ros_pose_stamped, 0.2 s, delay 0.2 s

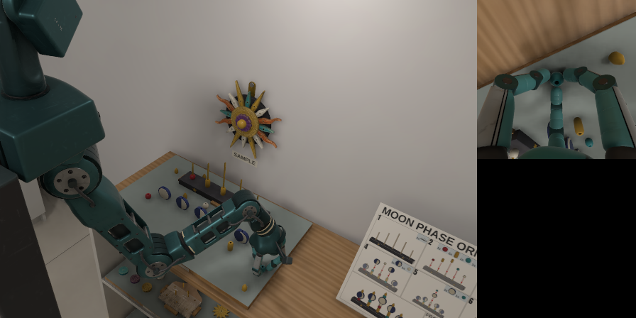R 418 -296 38, -1 0 -100, -51 86 0, 23, tips 0 -19 152, 17 10 153, -18 10 152. Base. Camera -302 -552 952, 72 37 -58, 50 -86 8
pose: {position: {x: 0.4185, y: -0.2957, z: 0.0376}, orientation: {x: 0.266, y: -0.964, z: 0.000, w: 0.003}}
gripper: {position: 0.0234}
thumb: {thumb_x: 0.0000, thumb_y: -0.0194, thumb_z: 0.1524}
index: {index_x: 0.0171, index_y: 0.0099, index_z: 0.1529}
middle: {middle_x: -0.0180, middle_y: 0.0104, middle_z: 0.1523}
base: {forward: 0.0000, left: 0.0000, turn_left: 0.000}

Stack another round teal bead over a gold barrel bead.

pose: {position: {x: 0.4185, y: -0.2953, z: 0.0360}, orientation: {x: 0.266, y: -0.964, z: 0.001, w: 0.002}}
gripper: {position: 0.0019}
thumb: {thumb_x: 0.0000, thumb_y: -0.0140, thumb_z: 0.1515}
index: {index_x: 0.0114, index_y: 0.0066, index_z: 0.1516}
middle: {middle_x: -0.0127, middle_y: 0.0074, middle_z: 0.1514}
